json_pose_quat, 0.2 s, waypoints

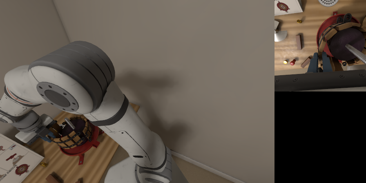R 377 385 260, 0 0 -100, 63 -78 0, 10. Base. Camera -3 112 765, 65 -34 -68, -46 -89 0
{"arm": {"position": [0.377, 0.385, 0.260], "rotation": [0.001, 0.942, 0.334, 0.001], "gripper": 0.010}, "base": [0.000, 0.000, 0.000]}

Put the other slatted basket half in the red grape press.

{"arm": {"position": [0.377, 0.385, 0.220], "rotation": [0.001, 0.944, 0.330, -0.002], "gripper": 0.000}, "base": [0.001, 0.000, 0.000]}
